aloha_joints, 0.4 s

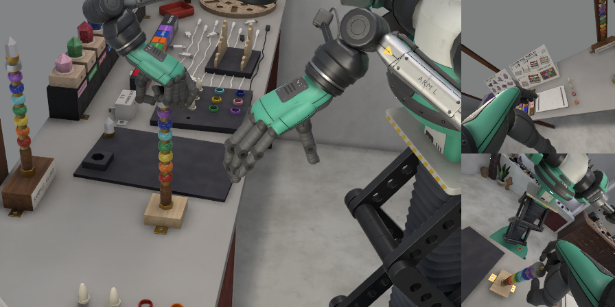R joints 97 16 -94 43 125 -112 -124, 523 -123 1055, 0 1 -100, -91 41 0, 23, tips 17 20 106, 17 73 108, 7 44 74, -10 40 66, -22 39 59. L joints 88 74 -58 127 76 -89 49, 432 251 1174, 0 0 -100, -100 0 0, 96, tips 15 12 123, 21 -106 124, 4 -106 125, -13 -107 122, -28 -104 102. Torso joints 311. Base. Camera 712 1075 1751, -21 -81 -55, -97 23 4
[1.531, 1.294, -1.006, 2.211, 1.325, -1.556, 0.863, 1.00, 0.015, 0.012, 0.123, 0.021, -0.106, 0.124, 0.004, -0.106, 0.125, -0.013, -0.107, 0.122, -0.028, -0.104, 0.102, 1.691, 0.280, -1.649, 0.742, 2.187, -1.960, -2.160, 0.24, 0.017, 0.020, 0.106, 0.017, 0.073, 0.108, 0.007, 0.044, 0.074, -0.010, 0.040, 0.066, -0.022, 0.039, 0.059, 0.311, 0.000, 0.000, 0.000]

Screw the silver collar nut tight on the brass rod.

[1.531, 1.294, -1.006, 2.211, 1.325, -1.556, 0.863, 1.00, 0.015, 0.012, 0.123, 0.021, -0.106, 0.124, 0.004, -0.106, 0.125, -0.013, -0.107, 0.122, -0.028, -0.104, 0.102, 1.692, 0.287, -1.649, 0.750, 2.187, -1.951, -2.141, 0.22, 0.017, 0.022, 0.106, 0.017, 0.071, 0.108, 0.007, 0.044, 0.074, -0.010, 0.040, 0.066, -0.021, 0.039, 0.059, 0.311, 0.000, 0.000, 0.000]
